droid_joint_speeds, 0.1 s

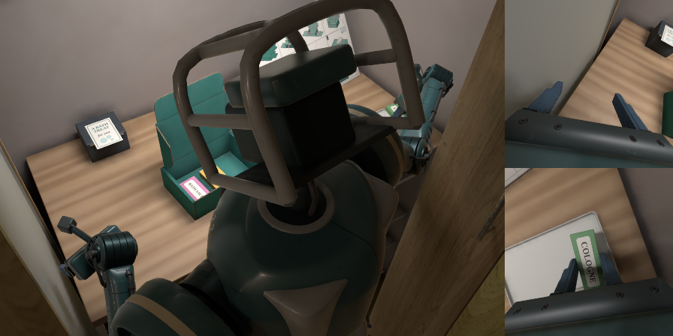R joints -10 49 78 52 38 -84 -50, 142 -806 72, 35 -17 -92, -48 -88 -2, 38. L joints 10 12 -32 126 -8 -90 32, 459 117 151, 71 -1 -71, -1 -100 0, 90. Torso joints 504. Base. Camera -160 345 1000, 41 -55 -73, -80 -60 0

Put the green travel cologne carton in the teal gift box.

[0.03, -0.68, -0.18, 1.36, -0.06, -0.38, 0.50, 0.67, 0.00, 0.00, -0.01, 0.00, -0.01, 0.00, 0.00, 0.18, 0.000, 0.000, 0.000, 0.00]
